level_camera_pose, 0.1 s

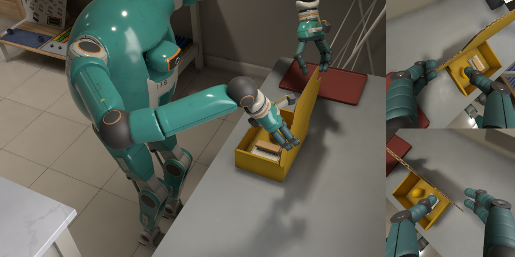R 188 793 818, 53 82 22, 22 12 -97, 50, tips 0 -35 146, 12 33 147, -12 33 147. L 316 786 1094, 8 83 -55, -90 -18 -40, 50, tips 0 34 146, 12 -33 147, -12 -33 147. Base. Camera 1835, -6 68 73, 100 8 0
R547698455553582522522512403050t500500500i500500500m500500500 L579697524508583445410482460050t500500500i500500500m500500500 B500500500

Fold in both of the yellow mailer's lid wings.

R547698454554581522522512403050 L584697519508581442406486468050t500501500
